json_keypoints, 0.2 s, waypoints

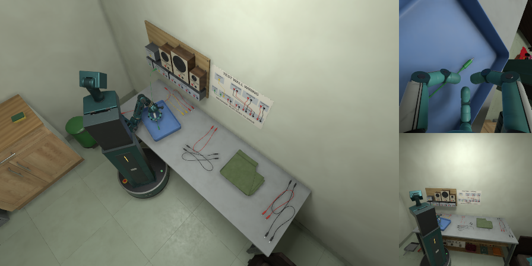R 152 -288 68, -53 -2 -85, -43 87 26, 22, tips 0 -19 137, 16 10 136, -17 10 136. Base. Camera -979 -355 1620, 50 -14 -86, -29 -96 0
{"arm": {"points": [216.2, -285.9, 169.3, 161.3, -305.8, 62.4, 143.2, -269.6, 73.1], "thumb": [0.0, -19.0, 136.6], "index": [16.5, 9.5, 136.3], "middle": [-17.0, 9.8, 136.3]}, "base": [0.0, 0.0, 0.000]}

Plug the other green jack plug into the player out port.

{"arm": {"points": [213.4, -285.2, 165.2, 158.5, -305.2, 58.3, 140.3, -268.6, 69.1], "thumb": [0.0, -18.3, 136.9], "index": [16.8, 10.4, 136.4], "middle": [-17.4, 9.8, 136.2]}}
